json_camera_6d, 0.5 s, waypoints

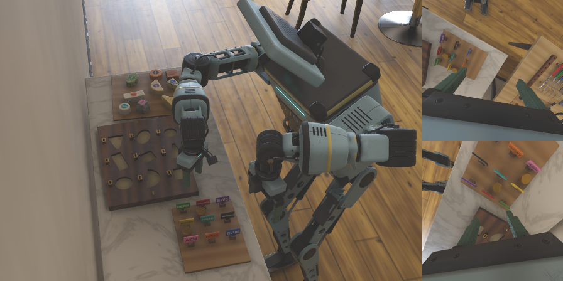R -59 115 1759, -2 73 68, -52 58 -63, 59. L 144 172 1489, -1 73 68, 47 60 -65, 110. Base. Camera 1441, 1 -73 -68
{"right": {"position": [-0.059, 0.115, 1.759], "rotation": [0.857, 0.363, -0.366, -0.515, 0.579, -0.632], "gripper": 0.059}, "left": {"position": [0.144, 0.172, 1.489], "rotation": [0.884, -0.311, 0.349, 0.467, 0.604, -0.646], "gripper": 0.110}, "base": [0.000, 0.000, 0.000]}

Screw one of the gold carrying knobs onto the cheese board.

{"right": {"position": [-0.037, 0.203, 1.779], "rotation": [0.333, 0.645, -0.688, -0.943, 0.211, -0.258], "gripper": 0.050}, "left": {"position": [0.144, 0.172, 1.489], "rotation": [0.884, -0.309, 0.350, 0.467, 0.603, -0.647], "gripper": 0.110}, "base": [0.000, 0.000, 0.000]}
